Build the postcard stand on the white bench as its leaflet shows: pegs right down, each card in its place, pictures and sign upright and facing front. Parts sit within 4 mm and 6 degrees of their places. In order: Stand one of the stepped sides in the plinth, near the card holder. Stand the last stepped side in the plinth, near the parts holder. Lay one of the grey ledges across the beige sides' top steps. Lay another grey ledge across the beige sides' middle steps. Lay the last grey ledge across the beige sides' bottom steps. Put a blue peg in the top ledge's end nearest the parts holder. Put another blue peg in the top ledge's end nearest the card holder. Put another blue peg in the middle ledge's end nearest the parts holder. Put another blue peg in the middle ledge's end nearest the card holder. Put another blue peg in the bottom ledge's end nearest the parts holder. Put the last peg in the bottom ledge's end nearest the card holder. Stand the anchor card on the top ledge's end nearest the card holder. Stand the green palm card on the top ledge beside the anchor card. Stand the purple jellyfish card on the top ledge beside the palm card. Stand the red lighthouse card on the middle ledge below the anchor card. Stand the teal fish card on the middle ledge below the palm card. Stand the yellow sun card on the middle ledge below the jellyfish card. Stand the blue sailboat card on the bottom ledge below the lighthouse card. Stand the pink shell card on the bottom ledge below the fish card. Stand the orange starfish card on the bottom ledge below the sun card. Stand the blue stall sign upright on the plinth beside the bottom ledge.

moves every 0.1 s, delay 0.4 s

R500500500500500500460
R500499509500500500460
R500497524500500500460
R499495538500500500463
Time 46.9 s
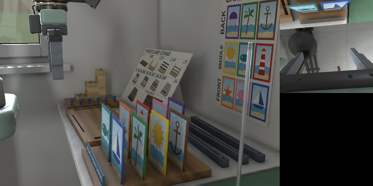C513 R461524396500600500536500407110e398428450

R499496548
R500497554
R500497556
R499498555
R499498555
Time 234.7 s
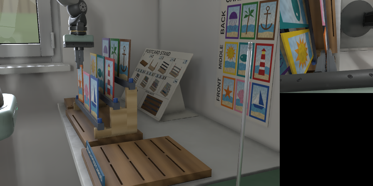C513 R445537519501600491408498460002e393427470

R502503497503500501500
R502504497503500501500
R502504497502500501500
R502503497502500501500
R501503497
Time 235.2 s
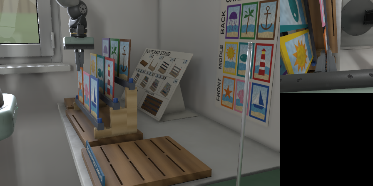C513 R446539518500600495408498460002e393427470

R501502498501500500500
hold
hold
R500501500500500499522
hold
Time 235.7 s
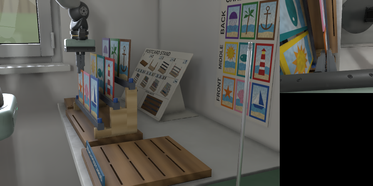C513 R447541516498600499409498460002e394427469

R500501500500500500500
hold
hold
R500493500
R501482499
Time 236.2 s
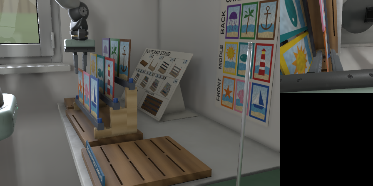C513 R447541516499600499409498460024e394427469

R503477492
R508478482
R513483471
R517488461
R519492454500501500500
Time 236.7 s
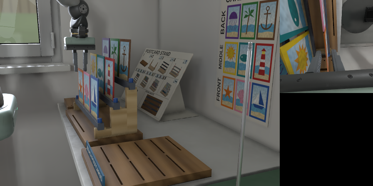C513 R447536516499600499409498460024e389426468

R520496452
R520500453
R520503453
R520504453500501499500
R520506453
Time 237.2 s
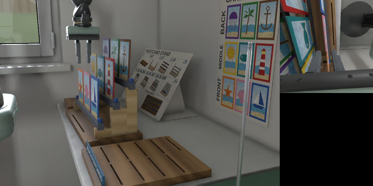C513 R456529496499600500408499460024e384425464

R520509454
R521511455499501500500
R521512455e524505485
R521514455
R521516455500501499500
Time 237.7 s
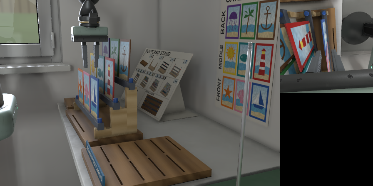C513 R467531470499600500408499461024e391426461

R521518458500501499500
R521520458
R521523459
R521525461500501499500
R521528463
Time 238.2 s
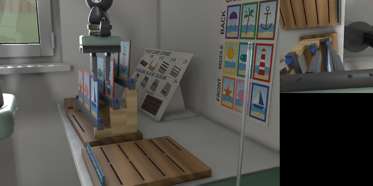C513 R479539445499600500407499463024e406430452

R520530466
R519532469499501500500
R515529476
R511523484
R506514491500500499500
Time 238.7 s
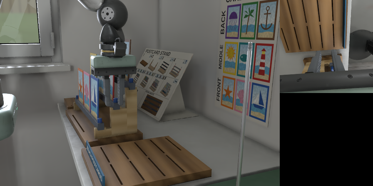C513 R491553423500600501407500464024e423440441

hold
R501500500
hold
hold
B495500500
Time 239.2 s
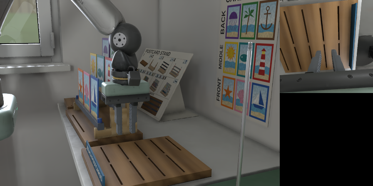C513 R497565413500600500407500465024e432448435

B482500500
B467500500
B458500500
B459500500
B469501500
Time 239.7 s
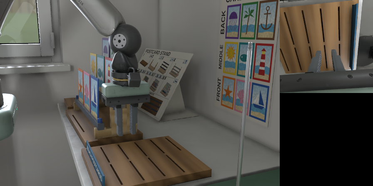C513 R496565413500600500407500464024e429447434

B486501500
hold
hold
hold
hold
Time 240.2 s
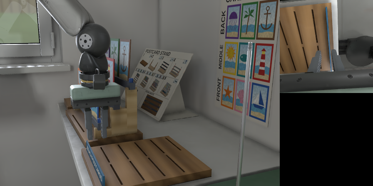C513 R477565406500600500406500465024e412447428

hold
R499509499
R498519498
R498524498
R498524499
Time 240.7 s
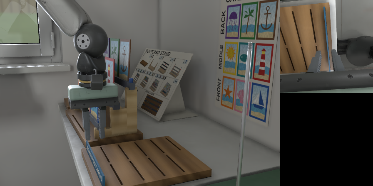C513 R478565407500600500407500464024e413447428

R499521500
R500516500
R500509500
hold
hold
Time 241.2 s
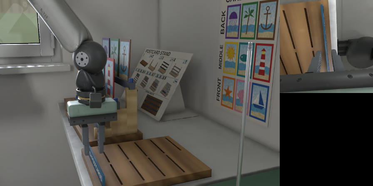C513 R477576406500600500407500465024e418453426

hold
R500500500500500500476
hold
hold
hold
R500494500
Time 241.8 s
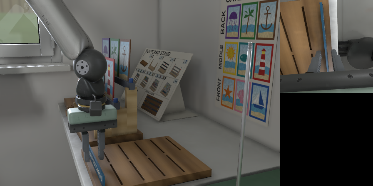C513 R477579406500600500407500465018e419454426

R500485500
R496480507
R491482518501500499500
R486485531501499497500
R482489541501499496500
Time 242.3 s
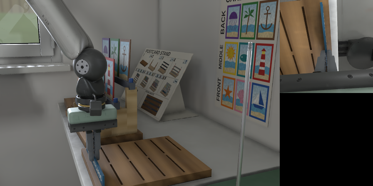C513 R477577406500600500407500465003e417452426

R479492547502499496500
R479495547503499496500
R479497548503499495500
R480497549502499495500
R480498549502499495500e482488515
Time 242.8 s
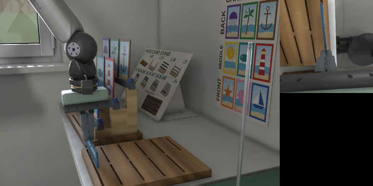C513 R470568421505600501407505464003e407442435

R481499549503499495500
R481499549503499495500
R481500549502499495500
R482501549502499495500
R483502550502499495500
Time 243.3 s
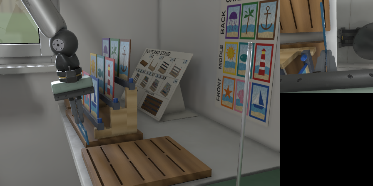C513 R458567448514599506409516462003e397434445

R484504547502499496500
R487507541502499497500
R493510530502499498500
R499513518
R501511508
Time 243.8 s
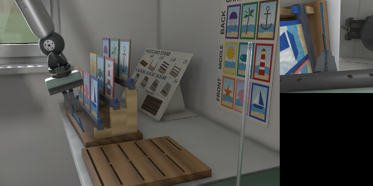C513 R448567475524597510411526461003e392432458

hold
R500501500500500499500
hold
hold
R501501500499500500500
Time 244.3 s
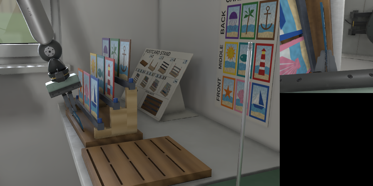C513 R446573487526596512412529461003e396434465

R502503500
R502504500498500499500
R501505500
R500505501
R499503499
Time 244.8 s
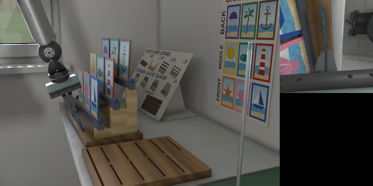C513 R446573487527596512413529461003e397435466

R498501500
R497501501
R498501503501500501500
R498502503
hold
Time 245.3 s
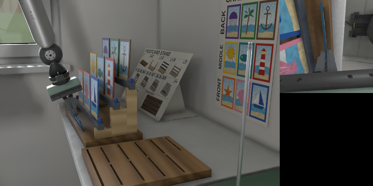C513 R446575487528596510413530461003e398435469

hold
R499501502501500501508
R500501502
R502501502
R504501503
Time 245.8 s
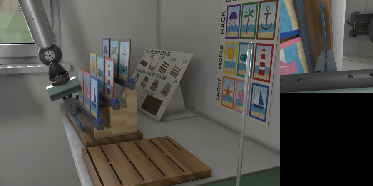C513 R446576487528595511413530461003e398436469

R505501503
R506501503501500500508
R505503502
R504504502500500499508
R504504502500500499500
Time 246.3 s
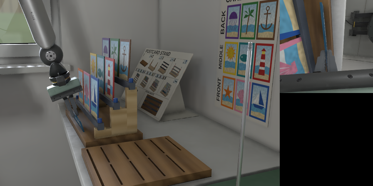C513 R447576488527596511412529461004e399436468

R503504502
R502505501500500499508
hold
R501502500
R501502500501500500500
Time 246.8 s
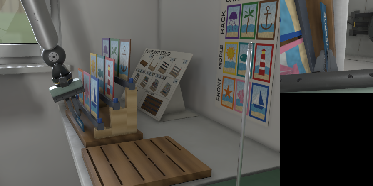C513 R448577488526596511412528461006e401437468

hold
hold
R500500500500500500500
hold
hold
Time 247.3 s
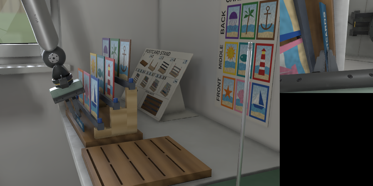C513 R448578488526596512412529461006e402438468

hold
hold
R500500500500500500500
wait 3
R500500500500500500525
hold
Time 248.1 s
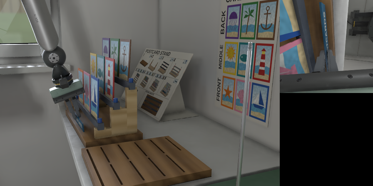C513 R448578488526596512412528461006e402437468

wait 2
R499495500500500499500
R496481498
R492467497499500500500
R489456498497500501500
R487450501495501502500
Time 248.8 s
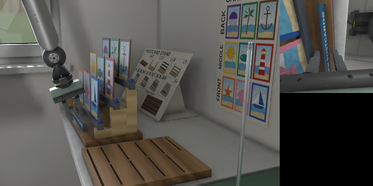C513 R448578488526596512412528461031e401437468

R486448505494501502500
R487448508493501503500
R488449511492501503500
R489450515491501503500
R489451519491501503500
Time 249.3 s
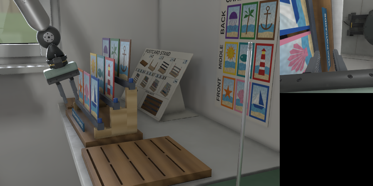C513 R442556488525597507412525460031e373427463

R488451522491501503500
R488452524491501504500
R488454525491501504500
R487455526492501503500
R485454525493501503500
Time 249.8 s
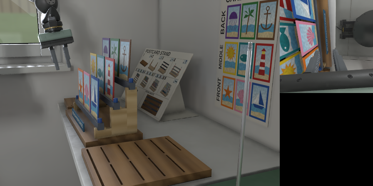C513 R436528495520598492410515459031e360425455

R484455522493501503500
R485460518494501502500
R488470513496500501500
R492481508498500501500
R497492503
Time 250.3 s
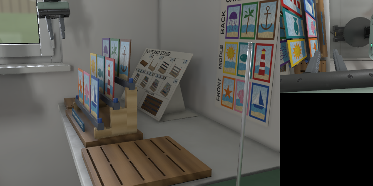C513 R428502508514596477409504459031e360425457

R499498501
hold
hold
R510498496500500501505
R520495490501500501500
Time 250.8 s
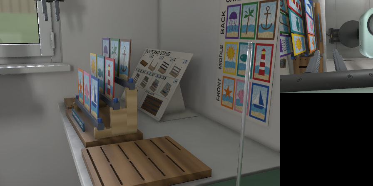C513 R423490513513595472409500459031e360425459

R531495484503500502500
R539496481504500502500
R544498479504500502500
R544500479505500503500
R544501479505500503500
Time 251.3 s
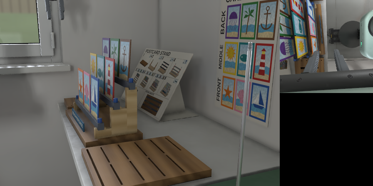C513 R431488509511596474409499459036e362425460

R544502479505500503500
R543503479505500503500
R543505479506500503500
R543507479506500503500
R543509479505501503500
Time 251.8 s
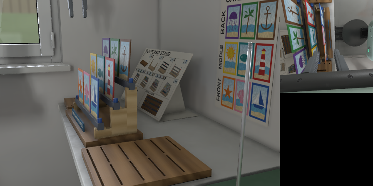C513 R456488498505598483409497459036e373427465

R542512480505501503500
R542515480504500502500
R537517482504500502500
R529519486503500502500
R518520491
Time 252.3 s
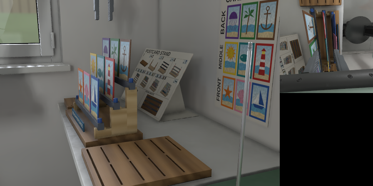C513 R480493487498600493409495460036e393433469

R508517497501500500500
R501510500
hold
hold
hold
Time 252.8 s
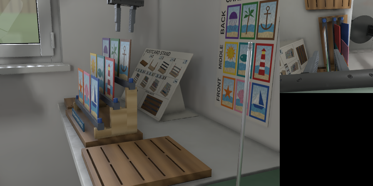C513 R493503480495600498409494460036e407441470

R500508499
R499516499
R499517499
R499514499500500499500
R500508500
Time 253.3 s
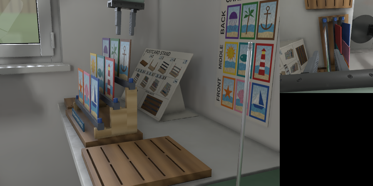C513 R493505480495600498409494460036e407441470

R500503500
hold
hold
R500499500500500500465
hold
